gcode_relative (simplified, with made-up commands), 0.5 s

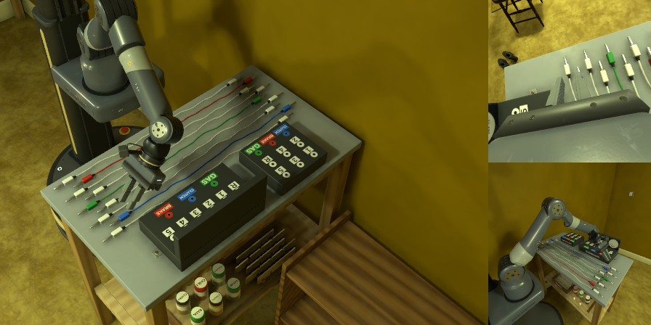R 583 -282 887, 1 -66 -75, -100 -1 0, 23. Base. Camera 1470 -730 2144, -47 46 -75, 68 73 2

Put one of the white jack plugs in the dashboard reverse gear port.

G91 G1 X6.2 Y-23.7 Z-33.6 A0.0 B0.1 C0.5 S23.4
